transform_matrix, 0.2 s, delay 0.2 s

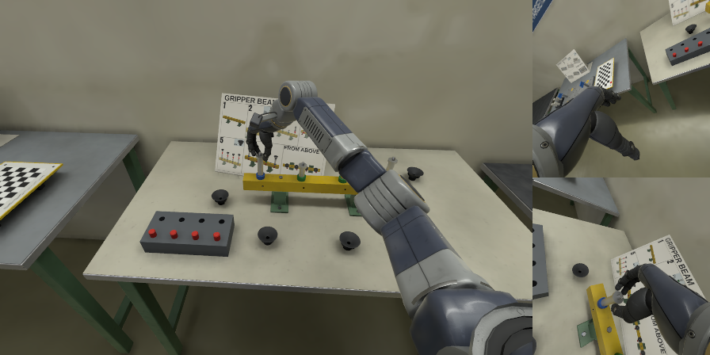R 728 -193 199, 0 0 -100, 91 42 0, 25, tips 15 26 125, 24 68 125, 6 66 125, -10 43 56, -22 42 51. L 327 454 351, 0 0 -100, -100 0 0, 96, tips 15 12 123, 21 -106 124, 4 -106 125, -13 -107 122, -28 -104 102. Base. Head -17 39. Camera 115 -24 626, 74 -23 -63, -29 -96 0
right matrix: -0.424 0.906 -0.002 0.728 0.906 0.424 0.002 -0.193 0.002 -0.001 -1.000 0.199; gripper: 0.025; thumb: 0.015 0.026 0.125; index: 0.024 0.068 0.125; middle: 0.006 0.066 0.125; ring: -0.010 0.043 0.056; little: -0.022 0.042 0.051
left matrix: 0.000 -1.000 -0.003 0.327 -1.000 0.000 -0.002 0.454 0.002 0.003 -1.000 0.351; gripper: 0.096; thumb: 0.015 0.012 0.123; index: 0.021 -0.106 0.124; middle: 0.004 -0.106 0.125; ring: -0.013 -0.107 0.122; little: -0.028 -0.104 0.102
base: 0.000 0.000 0.000
head: -0.295 0.682

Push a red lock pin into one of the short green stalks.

right matrix: -0.424 0.906 -0.002 0.727 0.906 0.424 0.002 -0.191 0.002 -0.001 -1.000 0.217; gripper: 0.043; thumb: 0.015 0.017 0.125; index: 0.024 0.076 0.125; middle: 0.006 0.076 0.125; ring: -0.010 0.041 0.061; little: -0.022 0.040 0.057
left matrix: 0.000 -1.000 -0.002 0.327 -1.000 0.000 -0.001 0.454 0.001 0.002 -1.000 0.351
head: -0.293 0.682
